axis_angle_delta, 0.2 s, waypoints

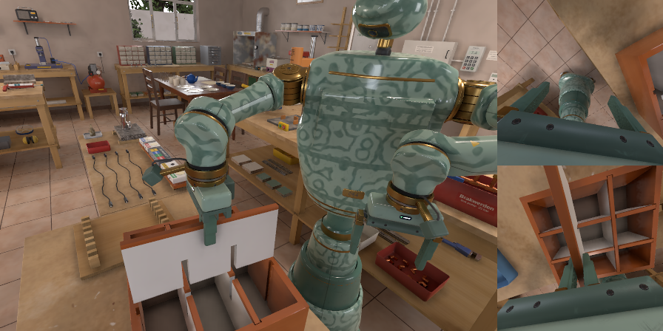R 521 -286 278, 1 0 -100, -73 -68 0, 12. L 413 45 241, 0 0 -100, 1 -100 0, 110. Base. Camera 866 -113 616, -86 -25 -45, -30 95 4

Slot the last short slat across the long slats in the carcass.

right position: 0.0 0.1 -0.2; rotation: 0.01 0.07 1.00 0.3; gripper: 0.0
left position: 0.0 0.0 0.0
base: 0.0 0.0 0.0
